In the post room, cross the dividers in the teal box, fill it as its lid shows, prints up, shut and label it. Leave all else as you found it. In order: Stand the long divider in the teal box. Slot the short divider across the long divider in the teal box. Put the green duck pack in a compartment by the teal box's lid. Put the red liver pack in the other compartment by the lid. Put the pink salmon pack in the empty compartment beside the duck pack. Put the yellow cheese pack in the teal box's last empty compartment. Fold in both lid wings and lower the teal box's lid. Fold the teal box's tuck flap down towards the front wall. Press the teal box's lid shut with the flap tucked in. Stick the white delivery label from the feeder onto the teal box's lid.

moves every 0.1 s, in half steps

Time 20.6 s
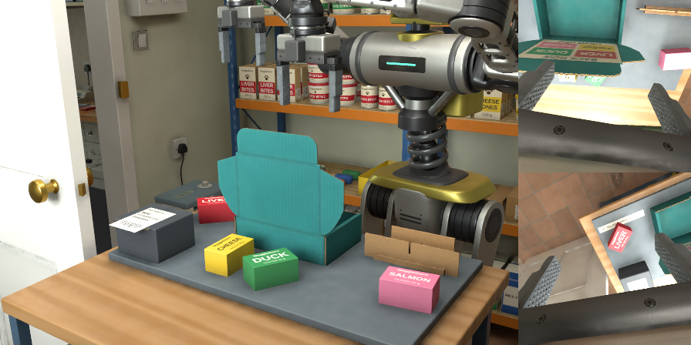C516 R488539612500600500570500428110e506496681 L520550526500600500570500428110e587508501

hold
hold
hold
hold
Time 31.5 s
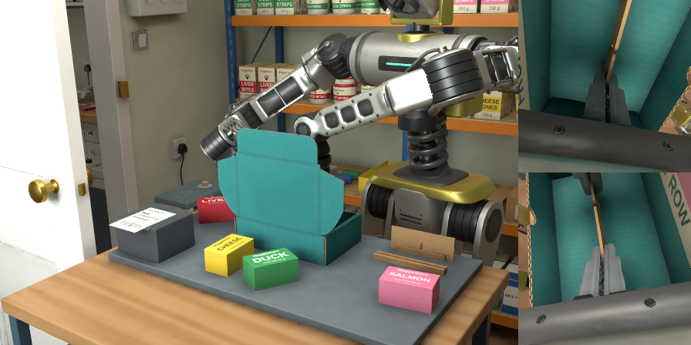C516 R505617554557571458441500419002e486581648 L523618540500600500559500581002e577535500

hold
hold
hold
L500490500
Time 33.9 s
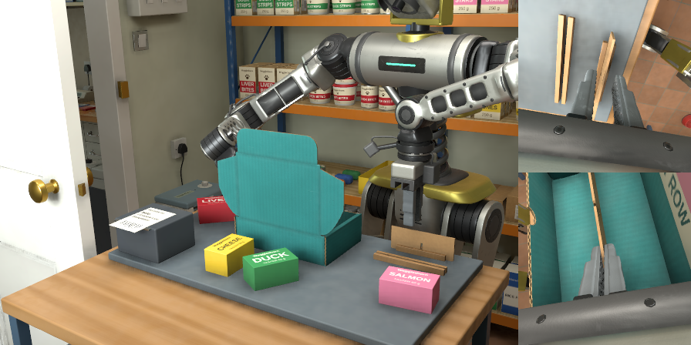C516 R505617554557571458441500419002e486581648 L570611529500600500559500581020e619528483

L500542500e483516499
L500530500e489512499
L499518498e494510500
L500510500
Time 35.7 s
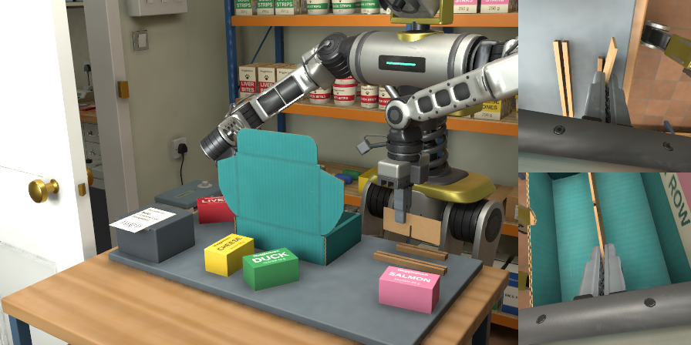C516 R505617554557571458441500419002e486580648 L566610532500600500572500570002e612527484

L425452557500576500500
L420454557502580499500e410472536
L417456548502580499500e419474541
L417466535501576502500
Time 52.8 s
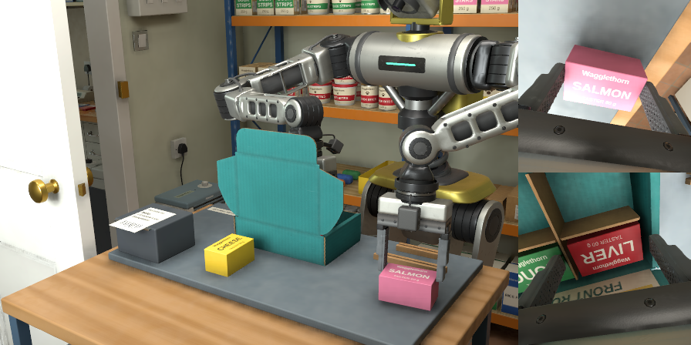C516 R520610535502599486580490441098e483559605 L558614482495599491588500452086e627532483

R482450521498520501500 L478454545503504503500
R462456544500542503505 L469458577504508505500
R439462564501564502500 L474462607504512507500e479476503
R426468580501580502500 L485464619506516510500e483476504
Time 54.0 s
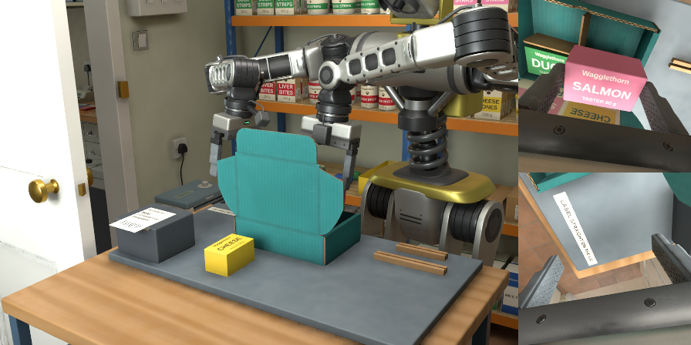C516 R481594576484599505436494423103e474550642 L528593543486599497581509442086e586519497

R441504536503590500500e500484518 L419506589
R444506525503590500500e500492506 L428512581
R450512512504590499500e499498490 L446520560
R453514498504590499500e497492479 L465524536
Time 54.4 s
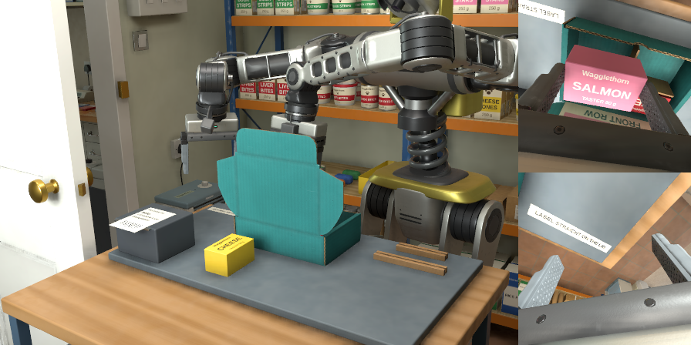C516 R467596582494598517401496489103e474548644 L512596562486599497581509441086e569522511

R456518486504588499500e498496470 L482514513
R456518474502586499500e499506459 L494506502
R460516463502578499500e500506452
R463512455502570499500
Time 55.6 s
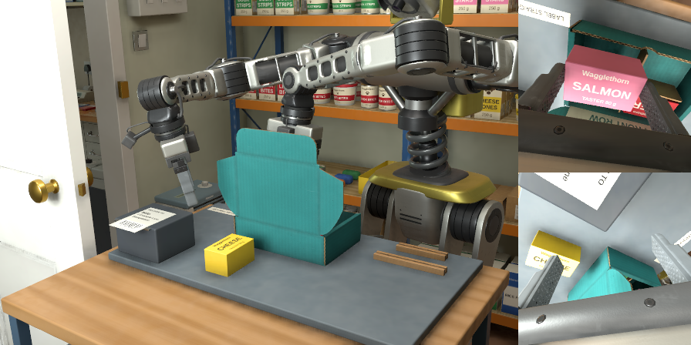C516 R462597544523597504489499599103e479548608 L511598562486599497580510441086e567524513

R555506429499568498500
R558510426497572497500
R559518428497572497500
R556526433497568497500
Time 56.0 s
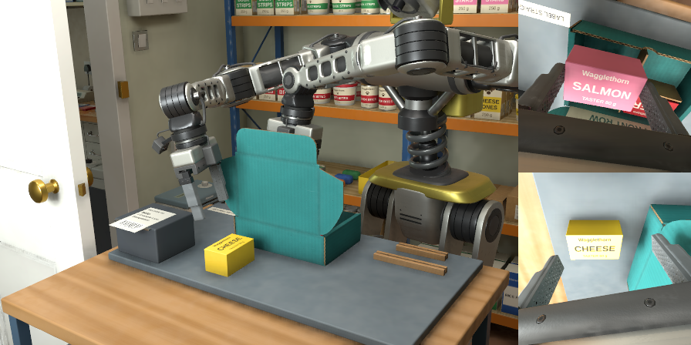C516 R474600528523597490540500592103e482551603 L511598562486599497580510441086e567524513

R540534452499550498500
R523534472499530498500
R511522488
R502508496500504500500
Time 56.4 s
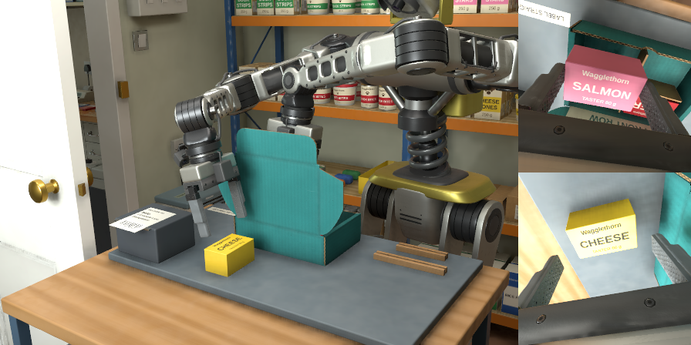C516 R479606522522596485557500582103e484555600 L511598562486599497580510441086e567524513

hold
hold
R500518500500500500496 L502498499
R498538501 L503502497
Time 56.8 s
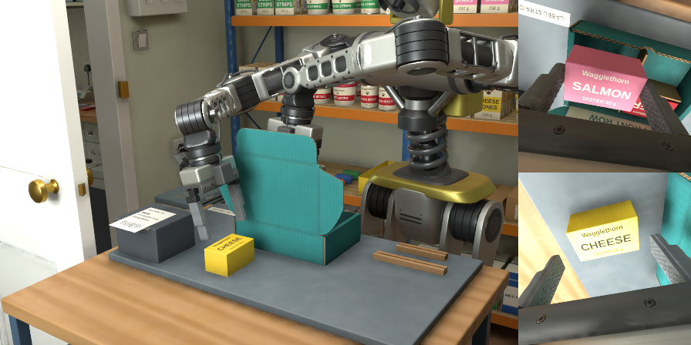C516 R478608522521597485558500582099e485556600 L511598562486599497580510441086e567524513

R498546501500498500496 L503516497
R499538498 L502532499
R500526500500500500496 L501538502
R500512500 L500536500
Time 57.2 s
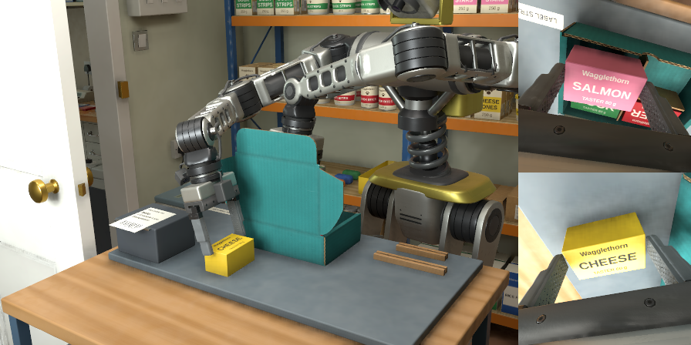C516 R478616522522597485557500582092e486559600 L512604562486599497580510441086e566526513

R500502500500500500496 L499532498
L498530494
R500500500500500500496 L498526494
L500520497
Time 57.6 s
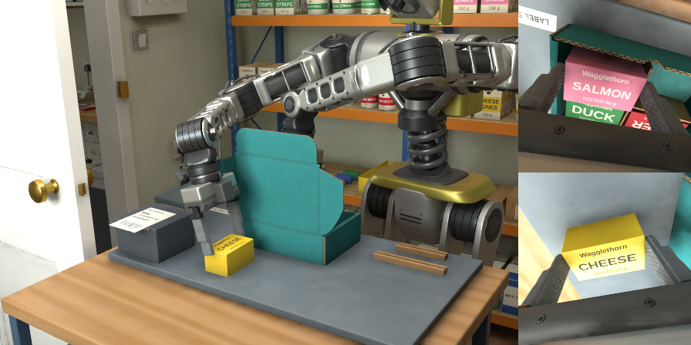C516 R478616522522597485557500582087e486559600 L511610561486599497580510442086e565530513

L500510500
L500504500500500500512
R500500500500500500496 L500502500
hold
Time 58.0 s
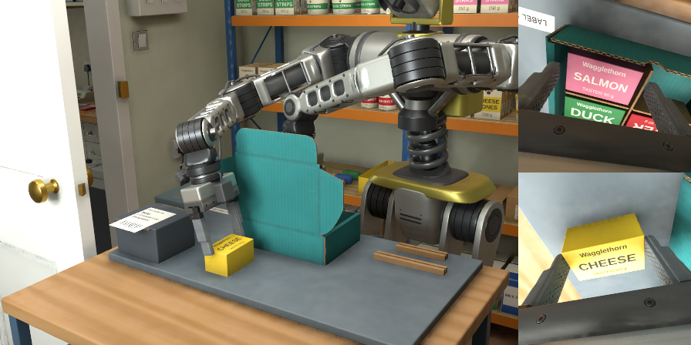C516 R478616522522597485557500582086e486559600 L511611561485599497580510441099e565531513

hold
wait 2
R500478500 L501480502
R497452503 L504456499500498500496
R489422509500496500500 L515434487499492498500
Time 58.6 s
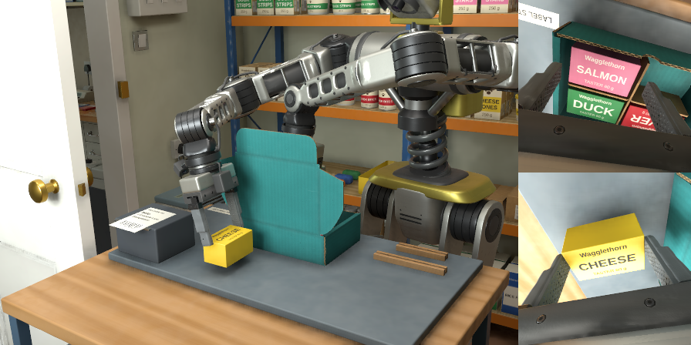C516 R478609523522597485557500582086e485557600 L512605561486599497581510442095e566529513

R480406520500488500500 L533426474500484497496
R459402538500476500500 L559444452502470496500e554452456
R442414558500462500500 L584472432503460495496e572462443
R429438577502448499500 L595488423503454492500
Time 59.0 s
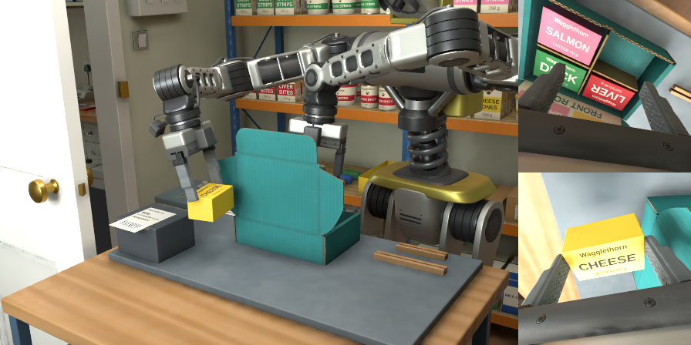C516 R468590533524597490537500593086e481548604 L526595549490599495593508463087e577519504

R424464593503438500500 L597494423503452492496
R426492604503428500500 L595496423503452495500
R434512610503422500500 L596496424503452495496
R449530606503422500500 L596496424505452493500e612494458
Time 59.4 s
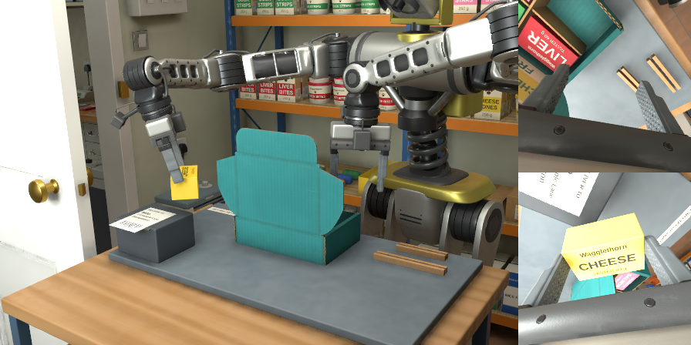C516 R453589555526597506485498599086e477544612 L546594532495600496600505498079e598517491

R462540597501424502500 L596496424505452493496e621500466
R473546587501424502500 L595496423505452496500e629508475
R480546581500424500500 L596496424505456496496e634516487
R488544574501424502500 L590492430505464496500e628520497
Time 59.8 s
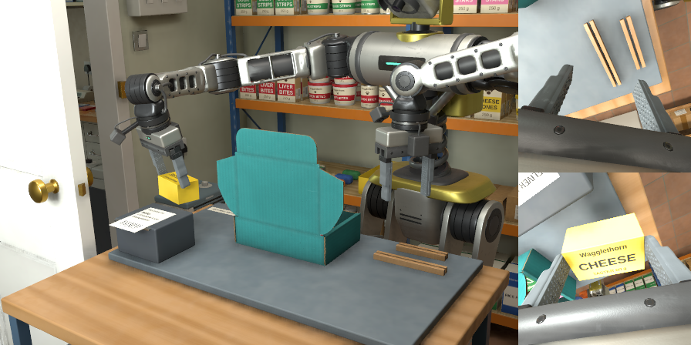C516 R448599574518597519434498575086e474547625 L566593516499600499595502532071e626519485

R494542566501422502500 L580492436503474497496e616524508
R499538557501418502500 L560492450502486499500
R507532547501414502500 L542494466500494497496
R516522534501412502500 L521496482
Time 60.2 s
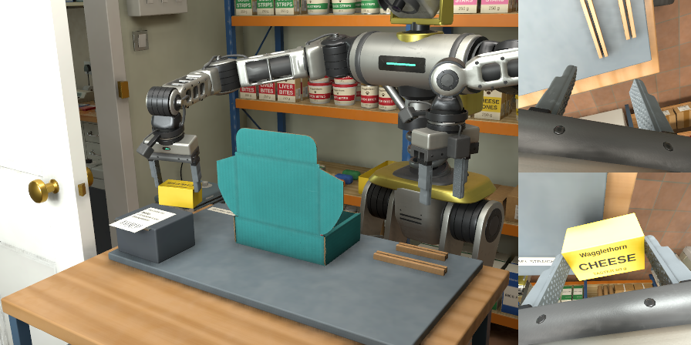C516 R449606586501597526403495523086e474549637 L578591507500600500591500541063e646523487

R523510520500410500500 L506500492499500498497
R532500506500410500500
R543490494500412500500 L500500500
R554482480498412501500
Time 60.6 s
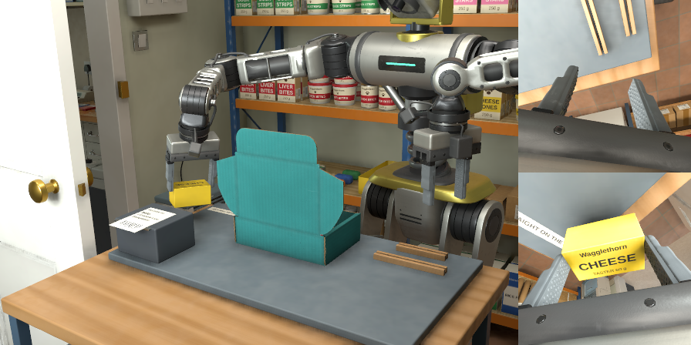C516 R455606587486597522407495465086e474549645 L578591506500600500591500541060e647524487

R563476472498410501500
R570470465498414501500
R578468459498418501500
R588466452498418501500
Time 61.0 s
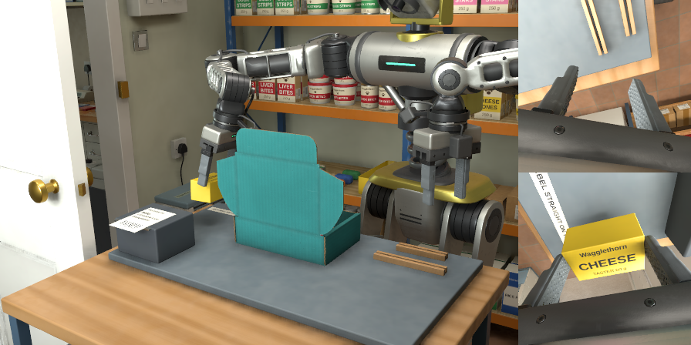C516 R473599578474596506454493412086e474547646 L578591506500600500591500541060e647524487

R597464447500416500500
R606464445499416498500
R612464442499418498500
R615466443497418500500e502480429
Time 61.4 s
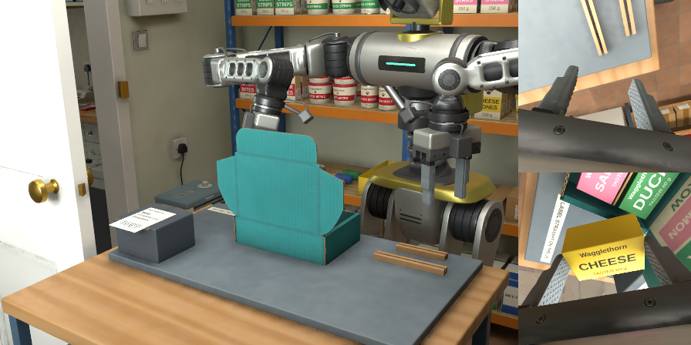C516 R496592565476596488515492401086e473545636 L578591506500600500591500541060e647524487

R616472441499420498500
R617482443499422498500
R617492443499426498500
R605512451497436497500
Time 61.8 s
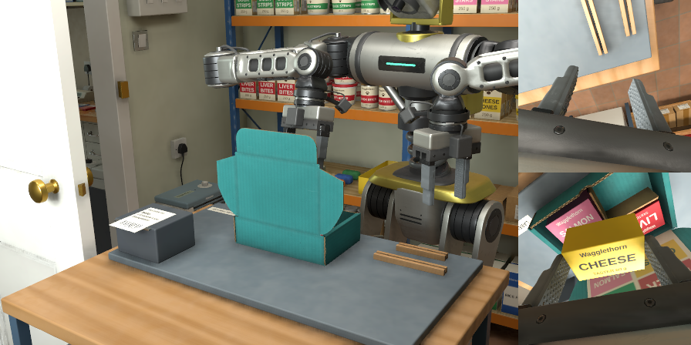C516 R521588553486596476566491425086e476542618 L578591506500600500591500541060e647524487

R586530459499448498500
R554542474499466498500
R526542488499484498500
R507528496
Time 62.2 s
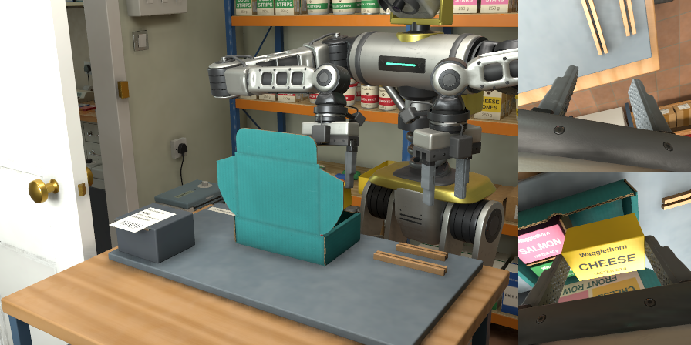C516 R531597548493596474580490441086e479547608 L578591506500600500591500541060e647524487

R500510500
hold
R498500501500500500500
hold
hold
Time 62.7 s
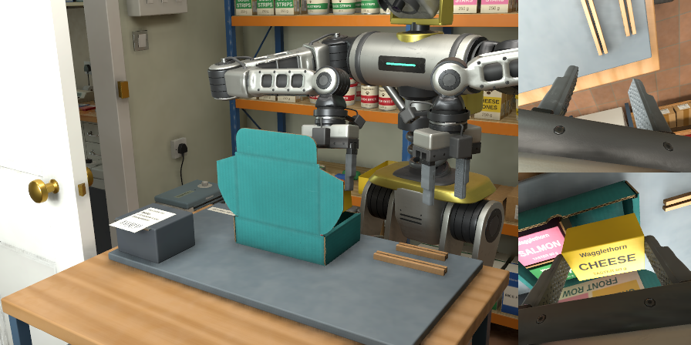C516 R531597548493596473580490441086e479548608 L578591506500600500591500541060e647524487

R500498503
R500502503
R498516501
R498532501
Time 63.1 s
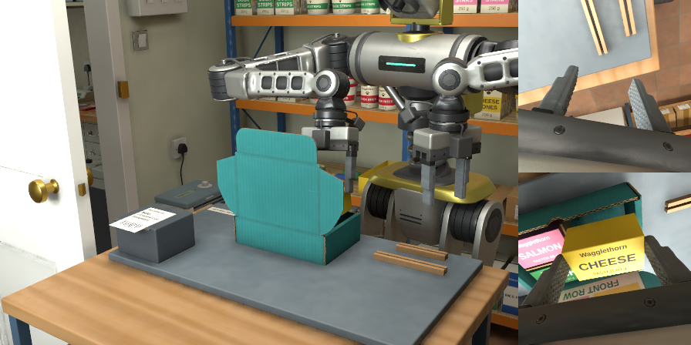C516 R531600548493596473580490441086e479549609 L578591506500600500591500541060e647524487

R498538501
R500536500
R497532497
R495528497
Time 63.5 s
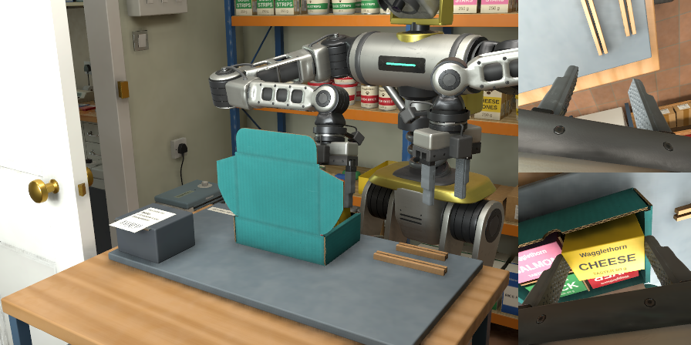C516 R530607548493596473580490441086e479553609 L578591506500600500591500541060e647524487

R494524500
R497518500
R500510500
R500506500500498500512
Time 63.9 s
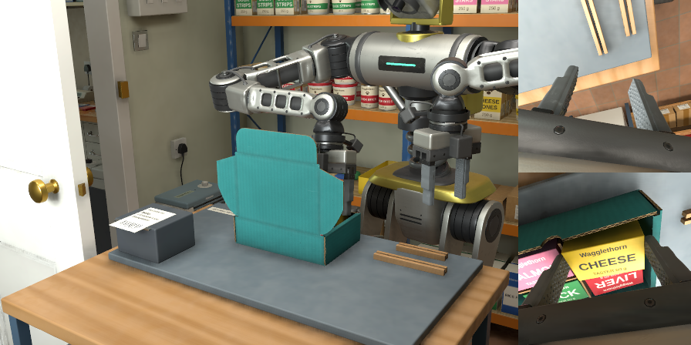C516 R530611548493596473580490441088e480555610 L578591506500600500591500541060e647524487

hold
hold
hold
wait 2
R501476502500500500460 L497478500500500500468
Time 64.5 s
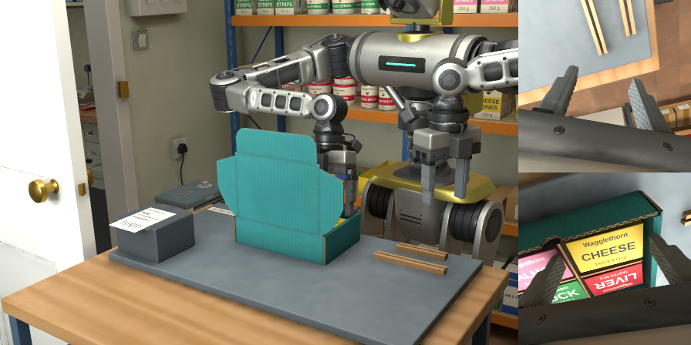C516 R529611548493596473581490442096e479555610 L578590506500600500591500541060e647524487

R497450503500504500460 L489454502501496502500
R476422505503516500460 L460438506501488502500
R453408509506530498470 L427434511504478502500
R425406515510548494500 L398442514504468502500e404444499
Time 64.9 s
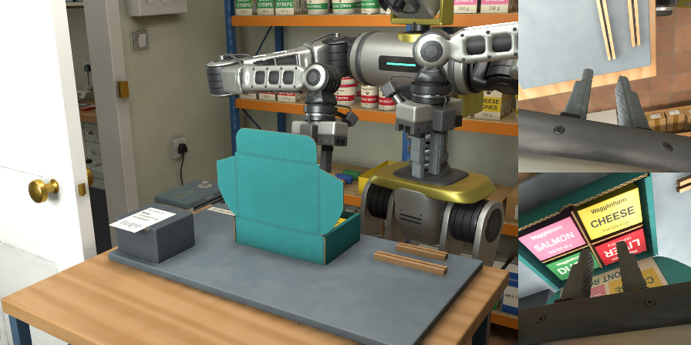C516 R523593550490597477570490429028e478547612 L567577508499600502586500551028e639517487

R409412521513564491500 L384452516505462503500e392446507
R408410525514572488500 L377458517504462505500
R416404523512576487500 L377462517505462506500
R437392515511574485500e500426521 L387478516504464505500
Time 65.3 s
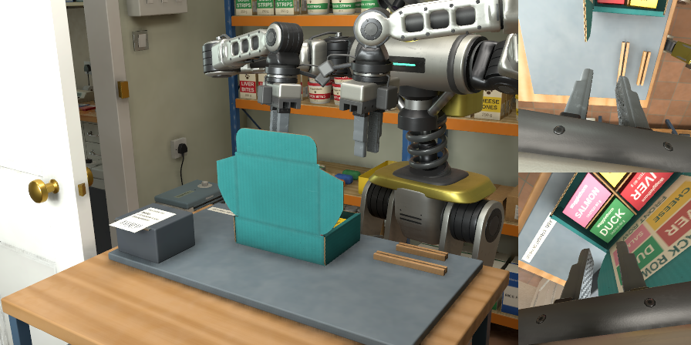C516 R504573555492599492522494403028e475537620 L541568512495600505568500573028e616508490

R450392504508574485500e509404513 L403500513504470505500
R433430484505578485500e508436509 L440524507501480504500
R406482471503580482500 L474540501
R398532477500576482500 L495532497
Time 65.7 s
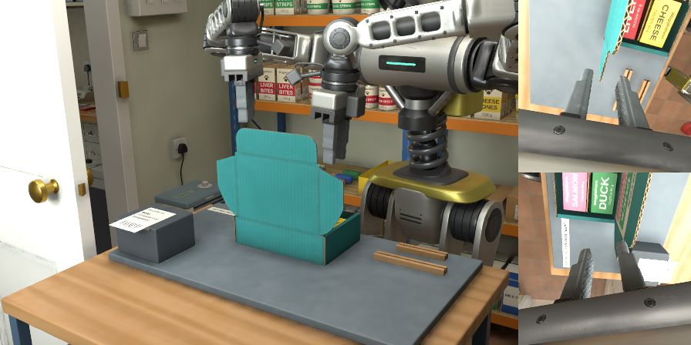C516 R488561552502600497465498406028e476524622 L530574514494600505559500581028e603509493

R413562491500566484500 L499512498501500502500
R448568501498542491500
R477556501497518497500 L502500499
R494532500
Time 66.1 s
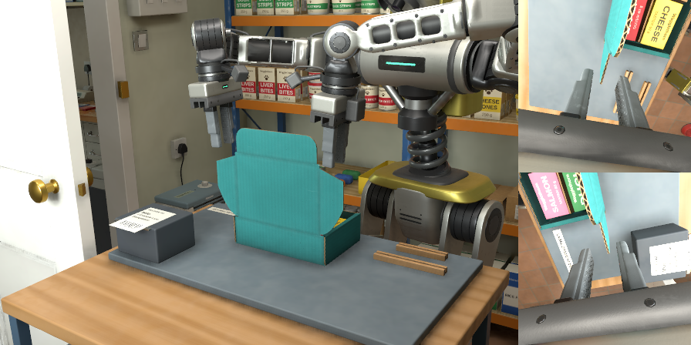C516 R478574552508600494441500419028e474531625 L530574514493600505558500581028e603509492

R499512498
hold
hold
hold
R499500498 L499500498 B498500500
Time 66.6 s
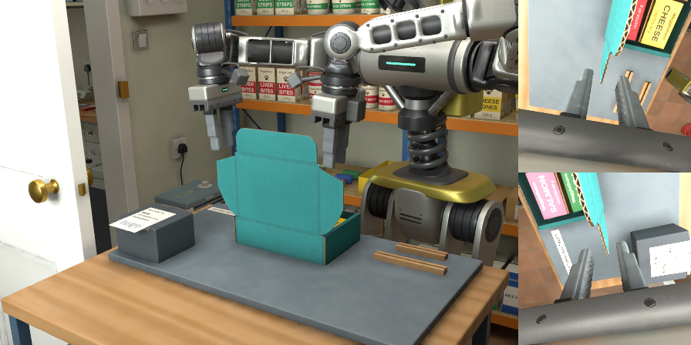C516 R478574551507600494441500419028e474532625 L530574513493600505559500581028e603509492

R496500495 L496500495 B497500500
R493500492 L492500494 B495500500
R489500491 L489500491 B493500500
R487500488 L487500488 B491500500
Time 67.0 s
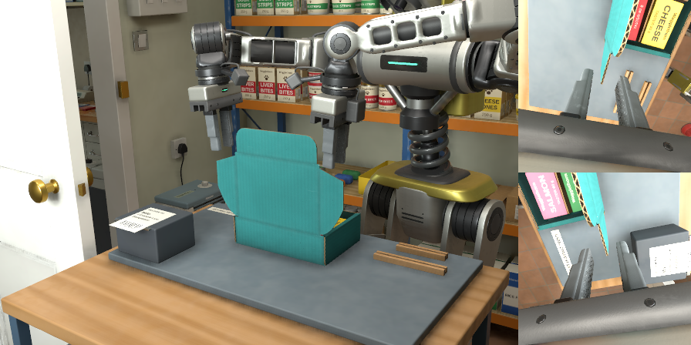C516 R478574551507600494442500419028e476532625 L530574513493600505559500581028e604510494

R485500486 L485498486 B490500500
R484500482 L483498483 B488500500
R480500480 L480500480 B487500500
R480500480 L480500480 B486500500
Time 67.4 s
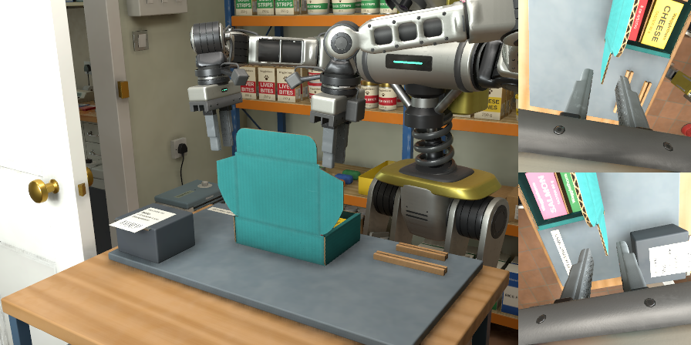C516 R478574551508600494442500419028e480532625 L530574513493600505559500581028e604511498

R479500479 L479500479 B485500500
R477500477 L477500477 B484500500
R477500477 L477500477 B484500500
R477500477 L477500477 B484500500
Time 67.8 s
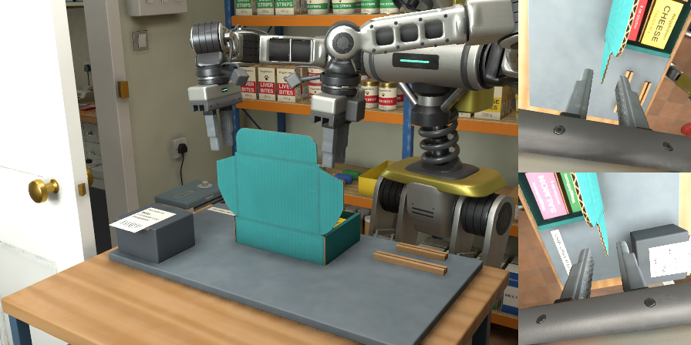C516 R478574551508600494442500419028e487531624 L530574513493600505559500581028e605513503

R477500477 L477500477 B484500500
R477500477 L477500477 B484500500
R479500479 L479500479 B485500500
R480500480 L480500480 B486500500
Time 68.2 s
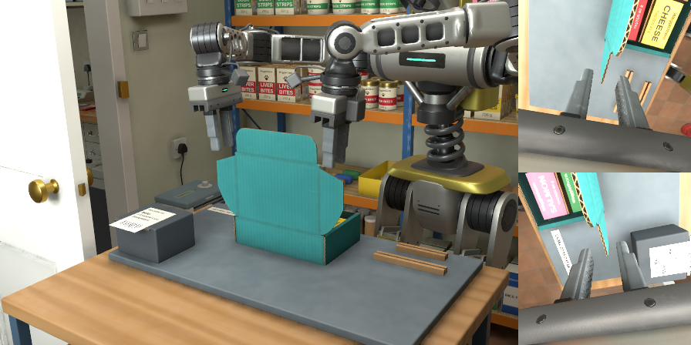C516 R478574551508600494442500419028e494531622 L530574513493600505559500581028e606515509

R481500482 L483500483 B488500500
R484500485 L484502485 B489500500
R487500488 L485502486 B491500500
R488500489 L489500488 B492500500
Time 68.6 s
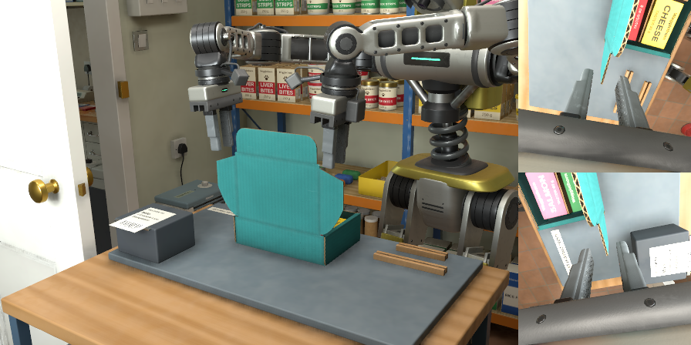C516 R478574551508600494442500419028e500531620 L530574513493600505559500581028e606517514

R492500491 L492498491 B494500500
R495500494 L493500495 B496500500
hold
hold
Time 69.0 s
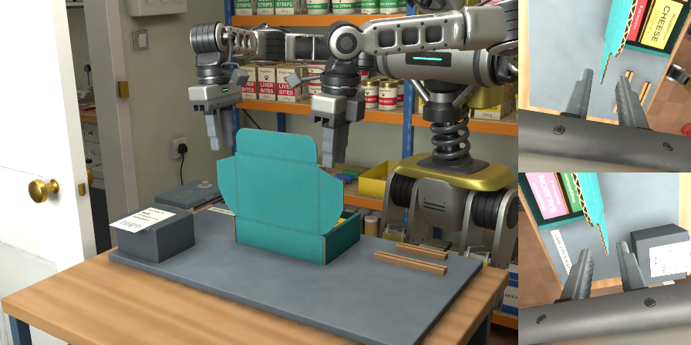C516 R478574551507600494442500419028e503530619 L530574514493600505559500581028e606517516

hold
L502500499
hold
hold
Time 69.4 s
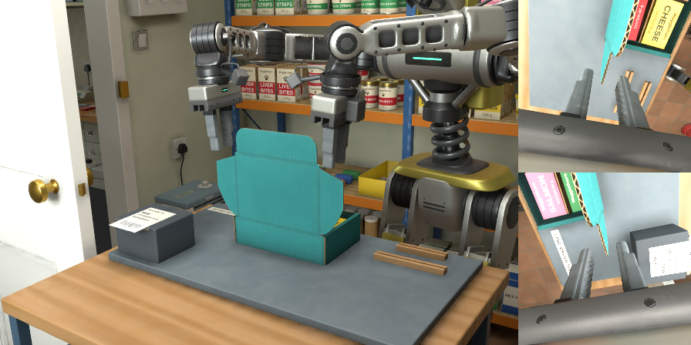C516 R478574551507600494442500419028e502530619 L530574513493600505559500581028e606517516

R502520499 L502520499
R503540500 L503540500
R503546500 L503546500
R500538500 L502538499
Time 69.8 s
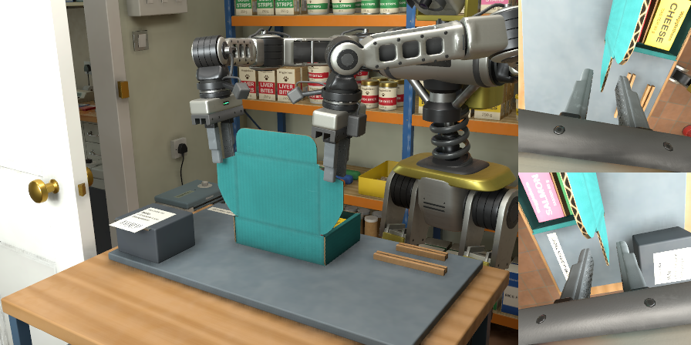C516 R478582551507600494442500419028e502534620 L530582513493600505559500581028e606520515

R500524500501500502500 L500526500
R500514500 L500514500
hold
hold
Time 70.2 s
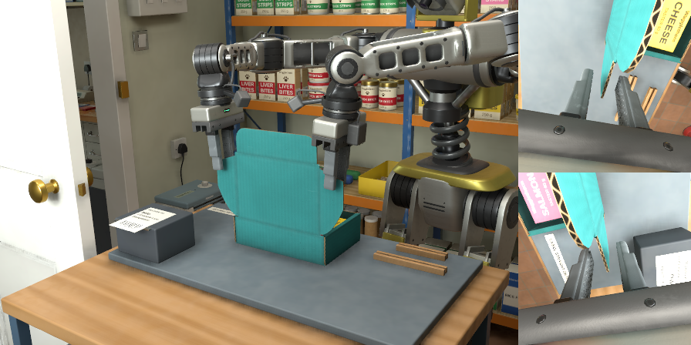C516 R478584551507600495441500419028e501535620 L530584513493600505559500581028e606522514

R500500500500500500472 L500500500500500500472
hold
hold
hold
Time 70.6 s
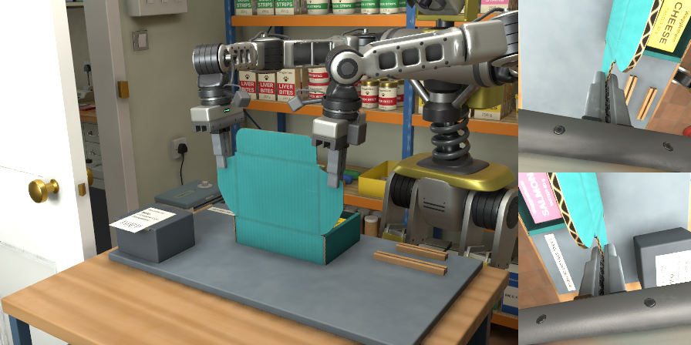C516 R478584551507600495441500419002e501535620 L530584513493600505559500581002e606522514

hold
hold
R504500502499512498500 L501500504500490500500
R507500505497524500500 L504500507498476501500
R511500509496538501500 L505500514497460503500
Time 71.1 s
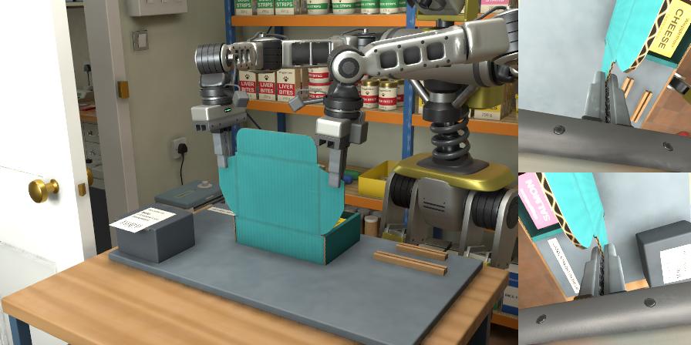C516 R479584552505600493432499427002e500535622 L531584514492600503548501587002e607521514

R515500511494550500500 L504500517497448503500
R519500513493558501500 L506502522497442505500
R520502511492562499500 L507502523497438505500
R523502512490564501500 L504502526497436508500e505470509
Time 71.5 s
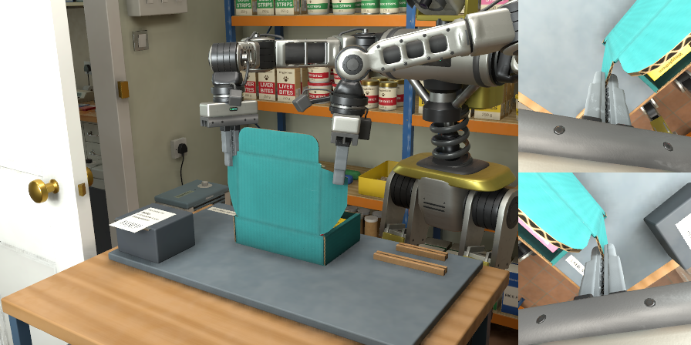C516 R482585555500599487408495462002e497536631 L533585518488599496507505600002e610517514

R523502509489564499500 L503504524497436508500e501468513
R523504509486562499500 L501504526496438511500
R525504507484562500500 L500506527495438512500
R528506508483560499500 L500506527495438515500
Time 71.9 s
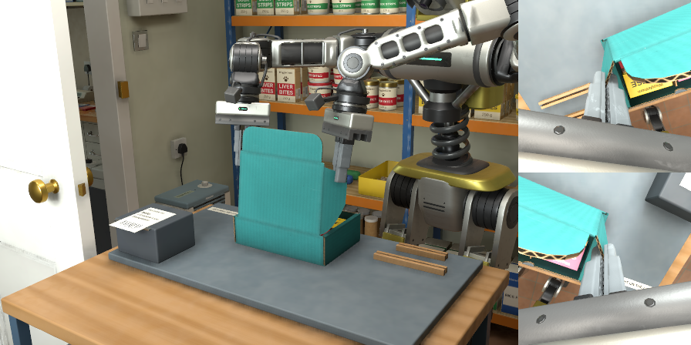C516 R487586557491598480401492509002e494536639 L533586524483597485461507592002e610510517

R528508508480560499500 L498508528495438518500
R528510508474558501500 L498510528493442522500
R529514512470554502500 L501514531488446526500
R529522518461546507500 L508522533479454531500e472476535
